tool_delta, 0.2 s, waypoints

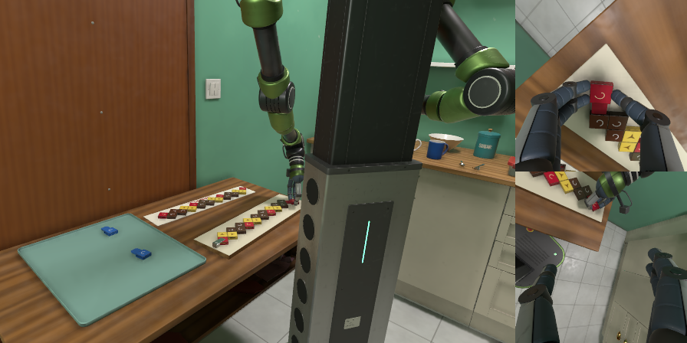R 334 326 1128, -17 83 53, 26 -48 84, 126, tips 0 -75 146, 12 74 147, -12 74 147. L 177 537 1284, 0 100 0, 15 0 -99, 28, tips 0 23 145, 12 -23 146, -12 -23 146. Base. Camera 570, 1 31 95, 100 -5 0

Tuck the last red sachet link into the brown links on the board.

R500500500500500500500i500500500m500500500 L483501500500500500485t500496499i500504499m500503499 B500500500
